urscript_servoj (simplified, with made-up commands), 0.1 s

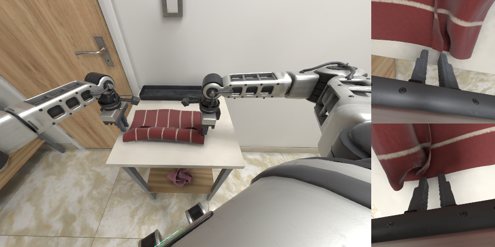R joints 69 65 -84 119 -104 83 -6, 369 -266 27, 0 0 -100, 86 -51 0, 18. L joints 79 7 -87 56 -100 85 -72, 546 35 28, 0 1 -100, -86 52 0, 18. Torso joints 370. Base. Head -28 48. Camera 110 -37 441, 59 -31 -74, -47 -88 0
right: servoj([1.2115, 1.1406, -1.4641, 2.0716, -1.8077, 1.4474, -0.1010])
right: rq_move(212)
left: servoj([1.3735, 0.1206, -1.5228, 0.9756, -1.7538, 1.4825, -1.2531])
left: rq_move(212)
set_torso([0.370])
set_base([0.000, 0.000, 0.0000])
set_head([-0.4871, 0.8391])

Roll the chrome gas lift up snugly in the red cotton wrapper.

right: servoj([1.2626, 1.1792, -1.4195, 2.1268, -1.7408, 1.5162, -0.0950])
left: servoj([1.4133, 0.1512, -1.5048, 0.9857, -1.7305, 1.5205, -1.2781])
